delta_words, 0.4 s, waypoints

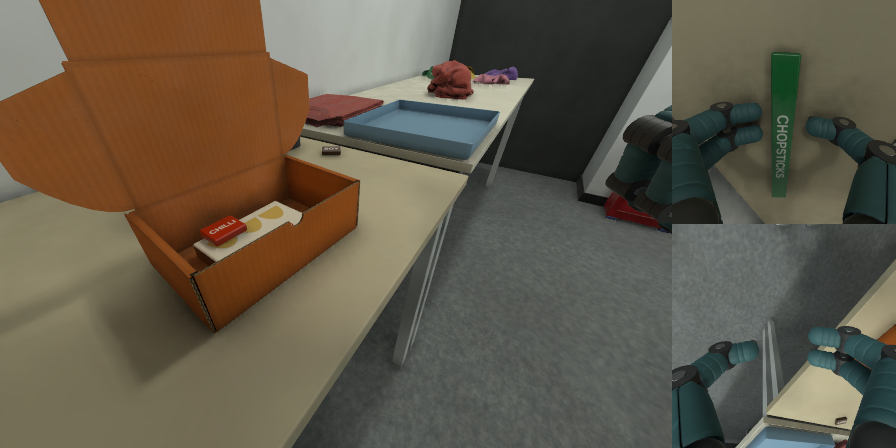R 239 105 151, -14 99 7, -99 -14 -1, 43, tips 0 -31 129, 12 29 130, -12 29 130. L -678 252 191, -4 100 -4, 60 -1 -80, 38, tips 0 28 129, 12 -27 130, -12 -27 131. Base. Head 0 35. Camera 259, 0 57 82, 100 0 0

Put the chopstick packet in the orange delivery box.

R right 0 open 1t500500500i500500500m500501500 L down 7 tipaway 0 close 1t500498500i500502501m500502500 B500500500
